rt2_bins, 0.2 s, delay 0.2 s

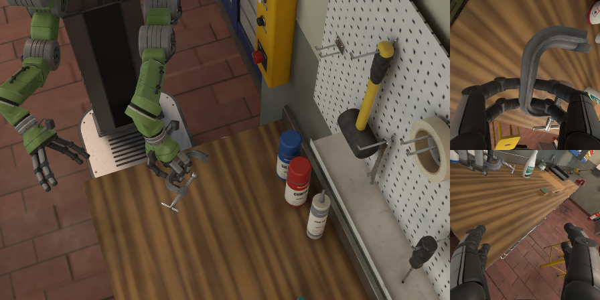R 585 -249 189, 77 39 -51, 62 -67 42, 126, tips 18 -74 147, 18 74 147, -18 74 147, -18 -74 147. L 682 32 152, 30 15 -94, 70 63 33, 15, tips 17 18 130, 18 -13 128, -18 -15 129, -18 16 131. Camera 1613 -114 1818, -49 16 -86, 34 94 -2

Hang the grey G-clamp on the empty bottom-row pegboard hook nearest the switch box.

0 128 128 128 128 128 128 0 128 128 128 128 128 128 128 128 128 128 128 128 130 145 154 145 111 109 255 128 128 128 128 128 128 128 128 128 128 128 128
